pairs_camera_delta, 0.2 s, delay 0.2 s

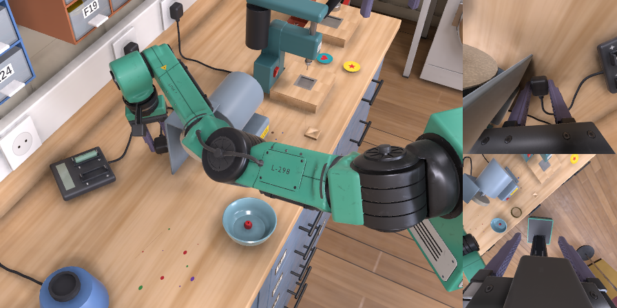R 270 -253 836, 0 67 74, 96 -22 19, 80. L -159 -22 1125, 15 58 80, -98 19 5, 33. Camera 866, 0 -67 -75

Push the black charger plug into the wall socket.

R: position x=+0 y=+0 z=+0 rotation rx=+0.1 ry=-0.1 rz=+0.0 | L: position x=-25 y=+21 z=-64 rotation rx=-13.6 ry=+12.9 rz=+17.1 grip=-10
